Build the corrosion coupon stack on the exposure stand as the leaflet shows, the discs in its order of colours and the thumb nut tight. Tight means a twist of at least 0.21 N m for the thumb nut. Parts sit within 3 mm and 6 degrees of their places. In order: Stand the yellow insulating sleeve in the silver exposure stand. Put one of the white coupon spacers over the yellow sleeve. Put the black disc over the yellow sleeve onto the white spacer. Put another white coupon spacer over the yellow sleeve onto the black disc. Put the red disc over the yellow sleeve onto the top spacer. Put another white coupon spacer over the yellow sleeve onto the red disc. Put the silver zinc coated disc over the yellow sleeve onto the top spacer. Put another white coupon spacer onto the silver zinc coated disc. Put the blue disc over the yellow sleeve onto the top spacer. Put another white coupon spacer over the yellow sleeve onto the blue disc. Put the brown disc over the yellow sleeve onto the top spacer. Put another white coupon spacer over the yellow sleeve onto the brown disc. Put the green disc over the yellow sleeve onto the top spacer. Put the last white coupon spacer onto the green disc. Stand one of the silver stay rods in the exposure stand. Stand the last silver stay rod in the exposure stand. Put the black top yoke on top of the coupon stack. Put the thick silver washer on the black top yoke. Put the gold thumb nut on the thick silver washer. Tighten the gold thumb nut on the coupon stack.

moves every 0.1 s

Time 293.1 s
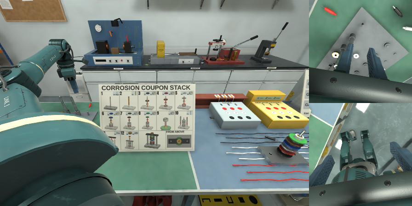C533 R574515266500600500573500431110e606494207 L396579398500600500547500412029e407538325 E544534

B467532500
B470529500
B474525500
B480520499
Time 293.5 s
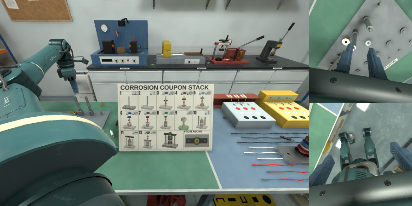C533 R574515266500600500573499431110e607493207 L396579398500600500547500412029e407538325 E544534

B486514499
B494506500
hold
hold
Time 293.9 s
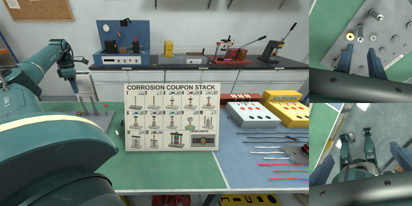C533 R574515266500600500573499431110e607493206 L396579398500600500547500412029e407538325 E544534

hold
hold
hold
hold
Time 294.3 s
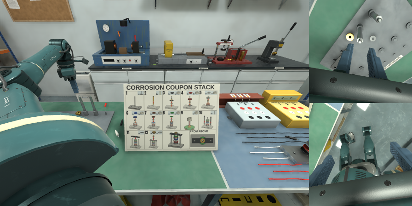C533 R574515266500600500573500431110e606494206 L396579398500600500547500412029e407538325 E544534

L501506501
L501513502
L501518502
L501520501
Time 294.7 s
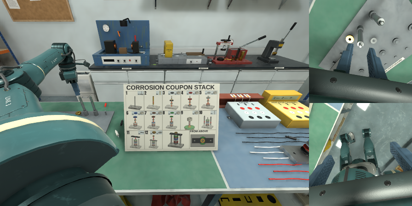C533 R574515266500600500573500431110e606494206 L396584399500600500547500412029e407538325 E544534

L500520500
L499519500
L500516500
L500513500
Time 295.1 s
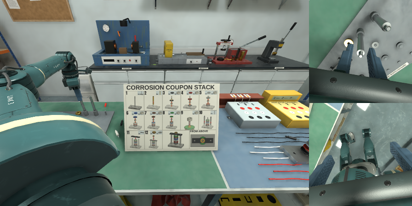C533 R574515266500600500573500431110e606494206 L396592399500600500547500412029e407538325 E544534

L500508500
hold
hold
L500499500500500500479
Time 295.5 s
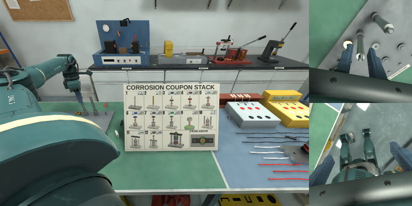C533 R574515266500600500573500431110e606494206 L396594399500600500547500412029e407538325 E544534

hold
hold
hold
hold
